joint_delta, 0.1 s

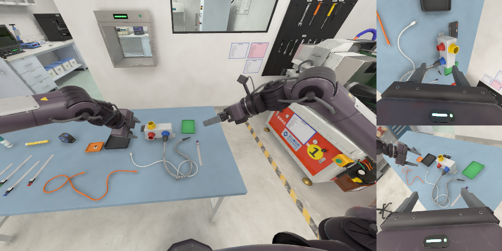R joints 48 77 -23 123 -66 15 -74, 489 -200 331, 45 62 -64, 61 -74 -28, 110. L joints 121 40 -125 100 -43 4 41, 616 134 223, 47 -27 -84, 80 -28 53, 66. Torso joints 774. Camera 138 -19 642, 72 -16 -67, -21 -98 0

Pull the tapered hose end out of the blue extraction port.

R499501501500501501500500 L434501504465587512285500
